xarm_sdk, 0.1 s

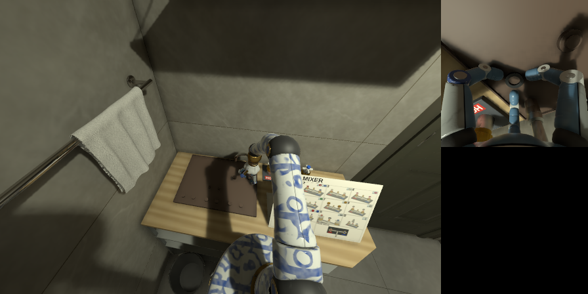R 592 84 8, -1 0 -100, 90 45 -1, 42, tips 0 -29 133, 25 14 133, -25 14 132. Base. Camera 20 165 833, 70 13 -71, 18 -98 0
arm.set_servo_cartesian([592.1, 84.2, 7.8, -179.6, -0.5, 116.4])
arm.set_gripper_position(248)
arm.move_thumb(0.0, -28.9, 132.7)
arm.move_index(24.7, 14.3, 132.7)
arm.move_middle(-25.2, 14.2, 132.4)
base.move(0.0, 0.0, 0.0)

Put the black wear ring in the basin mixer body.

arm.set_servo_cartesian([592.1, 84.2, 7.5, -179.6, -0.5, 116.4])
arm.set_gripper_position(202)
arm.move_thumb(0.0, -22.9, 132.7)
arm.move_index(20.6, 11.3, 132.7)
arm.move_middle(-21.2, 12.1, 132.4)
